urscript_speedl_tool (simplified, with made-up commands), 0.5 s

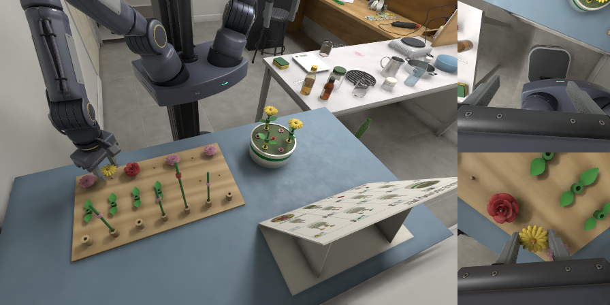R -338 578 397, 0 100 0, -37 0 -93, 45. L 191 281 839, 0 100 0, -81 0 -59, 110. Camera 632, 4 76 64, 100 -6 0

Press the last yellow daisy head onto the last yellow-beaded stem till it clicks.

right: speedl(in_tool([0.141, -0.089, -0.136, 0.00, 0.01, 0.64]), a=5)
right: rq_move(174)
left: speedl(in_tool([-0.001, -0.001, 0.000, 0.00, 0.00, 0.00]), a=5)
left: rq_move(0)
